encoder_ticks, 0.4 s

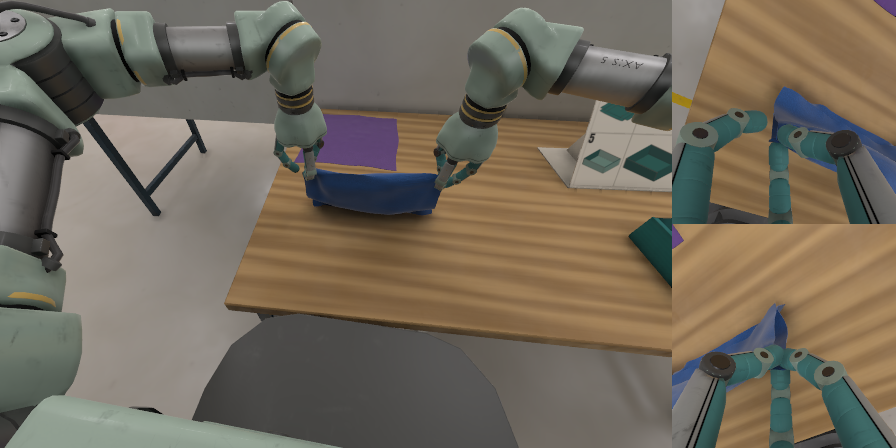R joints 106 31 -96 96 -118 105 1, 550 -145 931, 17 0 -99, -85 -50 -14, 0, tips 0 -8 144, 0 2 147, -11 2 145. L joints 109 30 -101 96 -113 99 3, 550 141 930, 17 0 -99, 85 -51 14, 12, tips 0 3 143, 22 -12 146, -9 -11 142. Torso joints 245. Base. Head 9 49. Camera 104 12 1278, 65 10 -75, 15 -99 0
3250,2406,954,3140,701,3238,2062,0,0,-8,144,0,2,147,-11,2,145,3288,2394,895,3137,759,3177,2080,12,0,3,143,22,-12,146,-9,-11,142,245,0,0,2048,2145,2602

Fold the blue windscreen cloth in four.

3223,2458,960,3323,615,3204,2217,16,0,6,136,-24,-14,125,12,-6,130,3270,2442,898,3319,669,3141,2243,0,0,-8,136,22,-13,147,-2,-2,137,245,0,0,2048,2147,2602
